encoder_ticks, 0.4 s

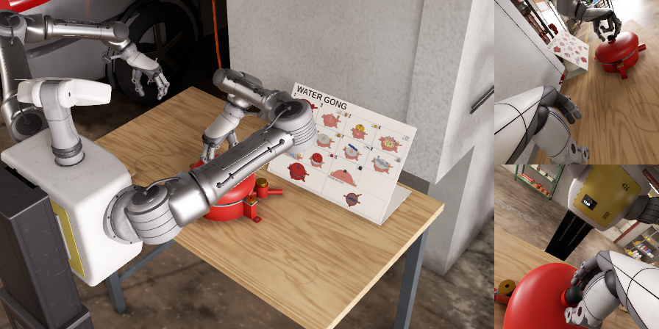R joints 97 38 -83 97 138 -83 -96, 512 -18 152, 1 1 -100, -97 23 0, 39, tips 14 23 134, 25 78 135, 6 78 135, -11 43 71. L joints 105 87 -112 100 138 -46 -51, 608 402 177, 0 0 -100, -49 87 0, 49, tips 13 -18 134, 25 -84 135, 7 -83 135, -11 -43 71. Torso joints 672. Base. Camera -486 -1057 1273, 57 54 -62, 66 -75 -3
3148,2485,1102,3147,3621,1103,956,39,14,23,134,25,78,135,6,78,135,-11,43,71,3243,3042,774,3188,3620,1528,1470,49,13,-18,134,25,-84,135,7,-83,135,-11,-43,71,672,0,0,2048

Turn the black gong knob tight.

3187,2372,1086,3129,3534,876,587,39,14,23,134,25,78,135,6,78,135,-11,43,71,3244,3042,774,3189,3619,1528,1472,49,14,-18,134,26,-84,135,7,-84,135,-11,-43,71,672,0,0,2048
